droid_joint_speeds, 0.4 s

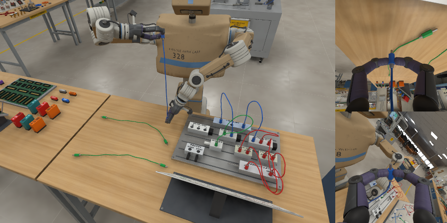R joints 111 33 -64 70 -67 73 114, 354 -88 529, -41 89 -20, 64 44 63, 6, tips 0 -13 129, 0 10 130. L joints 105 -7 -124 81 -26 16 8, 399 -88 76, 1 -48 -88, 100 0 1, 7, tips 0 13 129, 0 -11 130. Torso joints 474. Base. Camera 1178 94 871, -72 -16 -68, -18 98 -4

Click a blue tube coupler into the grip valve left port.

[-0.16, 0.06, -0.03, 0.17, 0.05, -0.06, -0.19, 1.00, 0.000, 0.000, 0.000, 0.000, 0.000, 0.000, 0.16, 0.11, 0.12, 0.25, -0.19, -0.08, 0.32, 1.00, 0.000, 0.000, 0.000, 0.000, 0.000, 0.000, 0.000, 0.000, 0.000, 0.000]
